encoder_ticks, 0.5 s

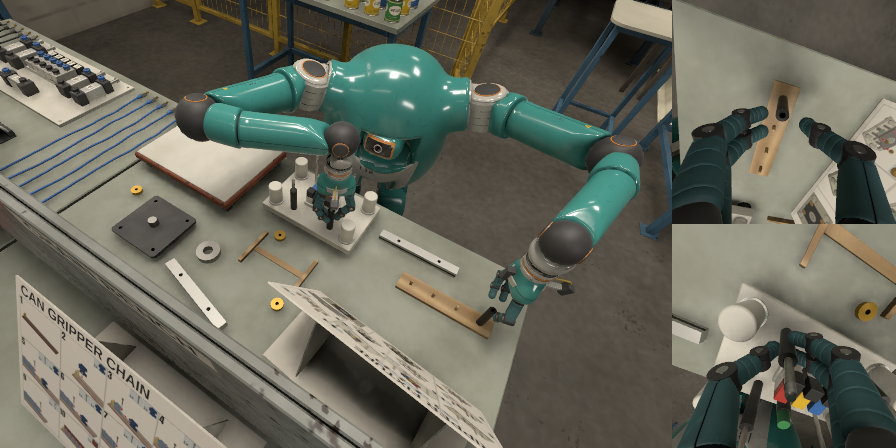R joints 108 66 -67 132 -80 91 -3, 363 -128 87, 2 0 -100, 8 -100 0, 7, tips 0 -12 145, 12 12 146, -12 13 146. L joints 116 68 -83 85 -77 90 31, 568 249 109, 0 1 -100, 98 -19 0, 34, tips 0 26 146, 12 -25 147, -12 -25 146. Torso joints 409. Base. Camera 923 -121 765, -62 1 -79, -10 99 8
3277,2799,1288,3553,1142,3083,2010,7,0,-12,145,12,12,146,-12,13,146,3364,2825,1108,3019,1171,3070,2401,34,0,26,146,12,-25,147,-12,-25,146,409,0,0,2048

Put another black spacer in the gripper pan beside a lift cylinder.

3277,2799,1288,3553,1142,3082,2011,12,0,-15,145,12,15,146,-12,16,146,3346,2823,1098,3025,1162,3044,2529,23,0,21,146,12,-19,146,-12,-20,146,409,0,0,2048
